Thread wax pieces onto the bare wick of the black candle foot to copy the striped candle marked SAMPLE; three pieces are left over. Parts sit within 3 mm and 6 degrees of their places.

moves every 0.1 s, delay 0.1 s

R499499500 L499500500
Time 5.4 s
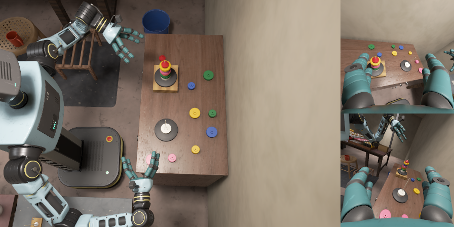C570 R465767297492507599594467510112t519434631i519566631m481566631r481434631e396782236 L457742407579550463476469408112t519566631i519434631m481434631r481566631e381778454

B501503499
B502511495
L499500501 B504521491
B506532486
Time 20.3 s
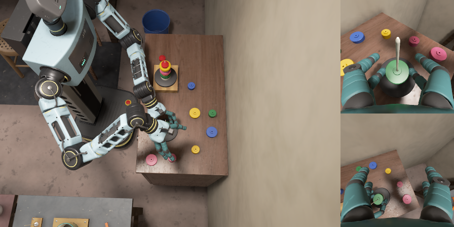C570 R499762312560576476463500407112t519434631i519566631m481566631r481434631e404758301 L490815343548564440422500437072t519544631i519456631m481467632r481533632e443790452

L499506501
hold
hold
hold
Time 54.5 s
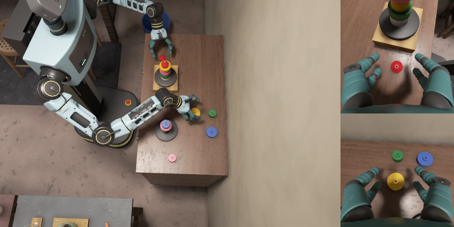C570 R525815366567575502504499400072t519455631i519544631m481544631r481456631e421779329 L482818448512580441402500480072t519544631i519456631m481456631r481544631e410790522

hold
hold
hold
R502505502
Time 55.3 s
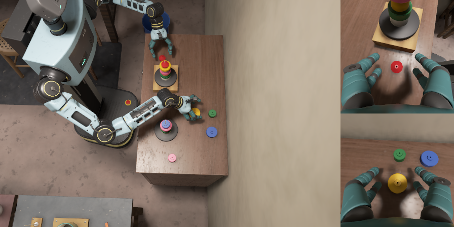C570 R527820367567575502504499400072t519455631i519544631m481544631r481456631e421780331 L482818448512580441402500480072t519544631i519456631m481456631r481544631e410790522

R502522501
R500515501
hold
hold
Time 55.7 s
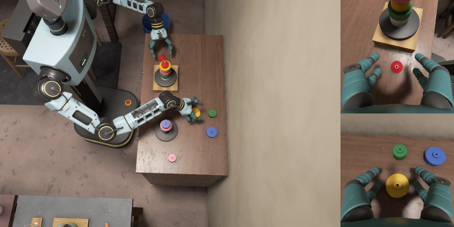C570 R528826367567575502504499400072t519455631i519544631m481544631r481456631e422782333 L482818448512580441402500480072t519544631i519456631m481456631r481544631e410790522

hold
hold
Rm500493500r500507500
Rm500486500r500513500
Rm500486500r500513500
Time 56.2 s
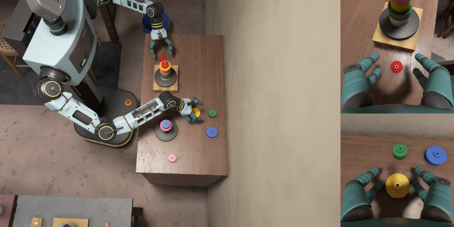C570 R528827367567574502504499400072t519455631i519544631m481541631r481459631e422782334 L482818448512580441402500480072t519544631i519456631m481456631r481544631e410790522

Rm500490500r500511500
Rm500493500r500508500
Rm500489499r500511500
hold
Rm500489498
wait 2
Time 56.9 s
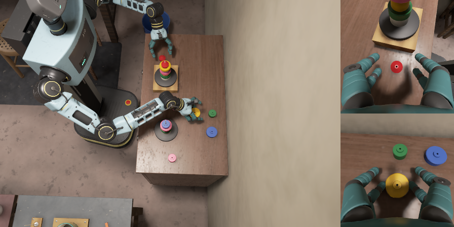C570 R528827367567574502504499400072t519455631i519544631m481533632r481467632e422782334 L482818448512580441402500480072t519544631i519456631m481456631r481544631e410790522

R498495501
R497488500
R494476498
R488466495e498489483
R481456490
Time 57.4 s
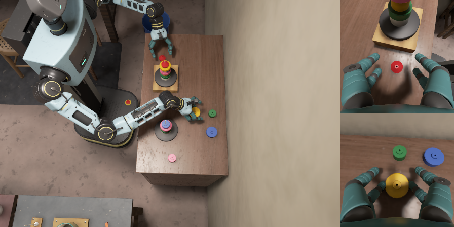C570 R528824367567574502504499400072t519455631i519544631m481533632r481466632e421782333 L482818448512580441402500480072t519544631i519456631m481456631r481544631e410790522

R474450485500501500500
R469446481500503500500
R466444480500504500500
R464444479499505501500e486484470
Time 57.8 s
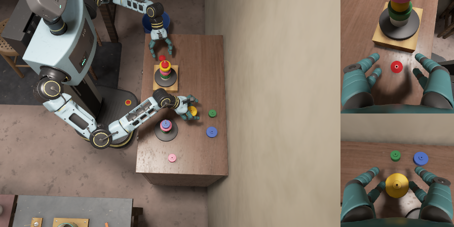C570 R521809363567574502503500400072t519455631i519544631m481532632r481466632e418778324 L482818448512580441402500480072t519544631i519456631m481456631r481544631e410789522

R463446478499505501500
R465450479
R468456481500504501500
R473464484
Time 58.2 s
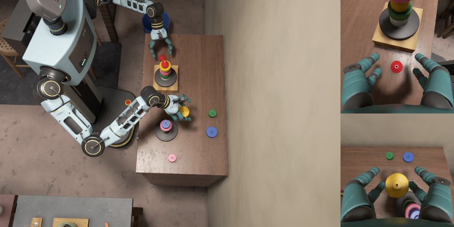C570 R510793356567574498498499400072t519455631i519544631m481532632r481466632e413774315 L482818448512580441402500480072t519544631i519456631m481456631r481544631e410789522

R479473488
R485482493
R491488496499501500500
hold
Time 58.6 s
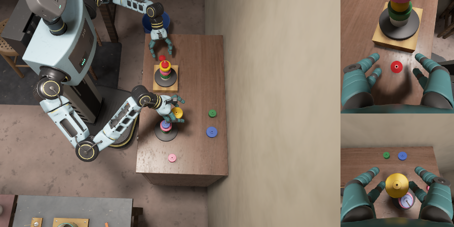C570 R503783351567574497496500400072t519455631i519544631m481532632r481466632e410771311 L482818448512580441402500480072t519544631i519456631m481456631r481544631e410789522

R497496500
hold
hold
hold
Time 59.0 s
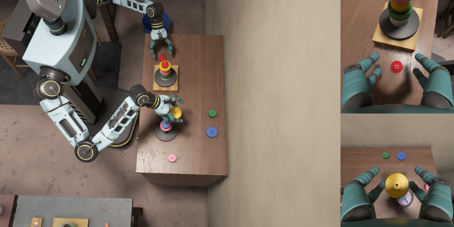C570 R502781350567574496495499400072t519455631i519544631m481532632r481466632e410770310 L482818448512580441402500480072t519544631i519456631m481456631r481544631e410789522

hold
R493501498
R486500494
R477500488
R471500485e471495480
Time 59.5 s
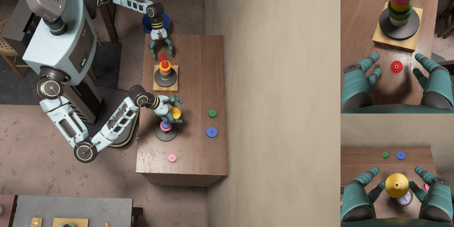C570 R501781349567574496495499400072t519455631i519544631m481532632r481466632e408770309 L482818448512580441402500480072t519544631i519456631m481456631r481544631e410789522

R472505486500500501500e471494481
R478509490
R486515495
R493519499
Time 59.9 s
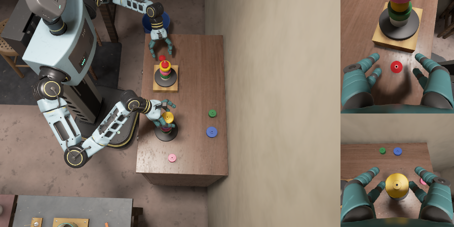C570 R493782345567574496495499400072t519455631i519544631m481532632r481466632e400769304 L482818448512580441402500480072t519544631i519456631m481456631r481544631e410789522

R496523501
R498528501
R498530501
R498530502
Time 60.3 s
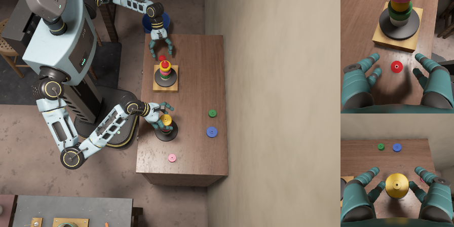C570 R491788344567574496495499400072t519455631i519544631m481532632r481466632e396770303 L482818448512580441402500480072t519544631i519456631m481456631r481544631e410789522

R498526502
R499521502
hold
R499507502
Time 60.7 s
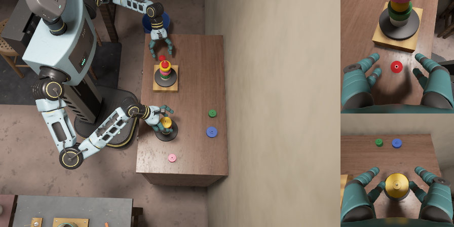C570 R491797344567574496495499400072t519455631i519544631m481532632r481466632e394773304 L482818448512580441402500480072t519544631i519456631m481456631r481544631e410789522

hold
hold
hold
R493498502m500495499r500505499 L500505499t500490500i500505500m500505500r500495500
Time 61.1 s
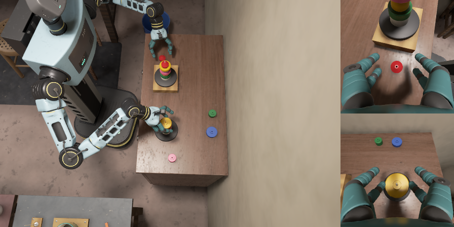C570 R491799344567574496495499400072t519455631i519544631m481532632r481466632e393773304 L482818448512580441402500480072t519544631i519456631m481456631r481544631e410789522

R485495502m500499500r500499500 L501511496
R475489501t500498500i500502500m500502500r500498500 L501517494t500496500i500505500m500505500r500495500
R467482499m500503500r500497500 L500522493t500498500i500505500m500505500r500495500
R464476494500502500500t500501500i500499500m500505500r500495500e476476482 L500522496i500505500m500505500r500495500
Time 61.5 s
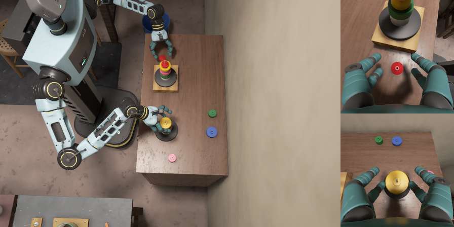C570 R488797344567574496495499400073t519455631i519544631m481533632r481465632e391772302 L483820447512580441402500480060t519536631i519460631m481460631r481540631e410790522

R468472486500504501500i500499500m500511500r500491499 L499521498t500497500
R483469473500509501500 L499515500t500489498i500515498m500514498r500485498
R499469459500513501500m500506499 Lt500496499i500506499m500506499r500494499
R514476447500515502500 Lt500503500i500499500m500498500r500501500
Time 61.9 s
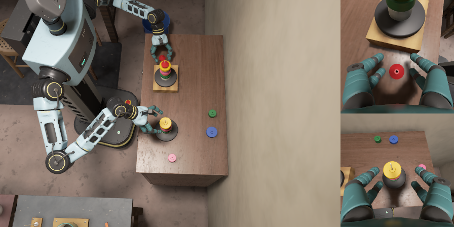C570 R478789340567574494491499400072t519456631i519544631m481542632r481458632e384765297 L483826445512580441402500480049t519532631i519467631m481467631r481533631e410792520

R523485439501517502500 L499502502m500494501r500506501
R527495436501517502500
R528502435500518501500
R527507438500517501500
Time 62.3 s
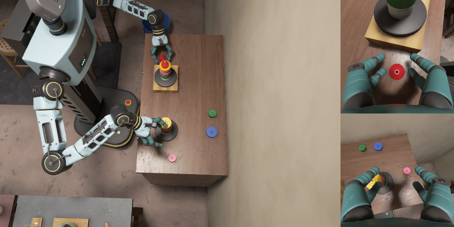C570 R484784322563576484475500403072t519456631i519544631m481544631r481456631e384762296 L483827445512580441402500480051t519534631i519467631m481466631r481533631e410792520

R525510442500516501500
R521510452499514501500
R516509463499511500500
R510507476e511502504
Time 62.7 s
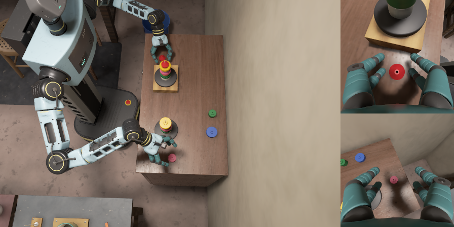C570 R492786303558577474459500409072t519456631i519544631m481544631r481456631e388763297 L483827445512580441402500480052t519535631i519466631m481466631r481534631e410792520

R506504486499504499500
R502502493
hold
R500500500500501500500
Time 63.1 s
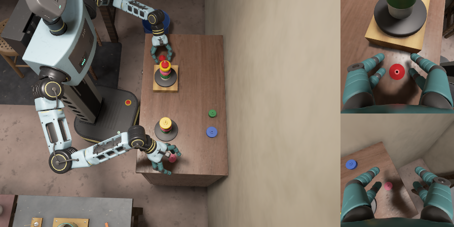C570 R495788296556577470454500411072t519456631i519544631m481544631r481456631e390763298 L483827445512580441402500480052t519535631i519466631m481466631r481534631e410792520

hold
hold
hold
Lm500507500r500491500
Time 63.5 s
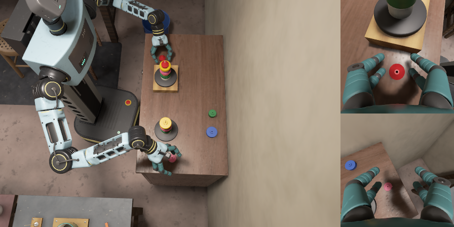C570 R495788296556577470453500412072t519456631i519544631m481544631r481456631e390763298 L483827445512580441402500480052t519535631i519466631m481466631r481534631e410792520

R498500502 Lm500509500
Lm500509500r500491500
Lm500509500r500491500
Lm500509500r500491500
